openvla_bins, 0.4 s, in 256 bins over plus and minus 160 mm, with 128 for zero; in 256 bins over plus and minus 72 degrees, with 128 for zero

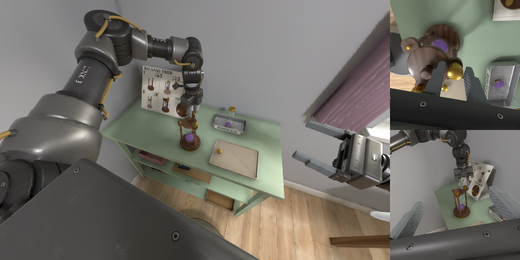R 285 24 333, -76 -44 48, 64 -63 44, 110. L -13 -89 673, 0 66 75, 62 -59 52, 32. Camera 1451, 0 -66 -75

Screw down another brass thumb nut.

128 128 128 128 128 128 255 128 128 128 128 128 128 51
